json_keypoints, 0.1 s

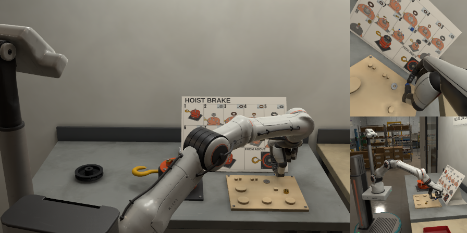R 766 -339 859, 1 0 -100, 96 28 1, 0, tips 24 51 155, 26 80 157, 9 62 94, -14 59 84, -31 58 76. Base. Camera -734 -374 1648, 90 26 -36, 27 -96 0
{"arm": {"points": [765.1, -338.3, 979.4, 756.6, -341.3, 859.3, 775.8, -335.8, 859.5], "thumb": [24.4, 50.6, 154.9], "index": [25.8, 79.7, 157.2], "middle": [9.4, 62.3, 94.0], "ring": [-13.9, 59.4, 83.9], "little": [-30.8, 57.6, 75.9]}, "base": [0.0, 0.0, 0.000]}

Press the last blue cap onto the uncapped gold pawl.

{"arm": {"points": [749.6, -296.6, 1006.3, 740.9, -299.6, 886.3, 760.3, -293.8, 886.4], "thumb": [25.4, 54.5, 153.0], "index": [26.1, 76.2, 155.3], "middle": [9.4, 62.4, 94.8], "ring": [-13.9, 59.5, 84.6], "little": [-29.9, 57.6, 76.6]}, "base": [-0.1, 0.1, 0.000]}
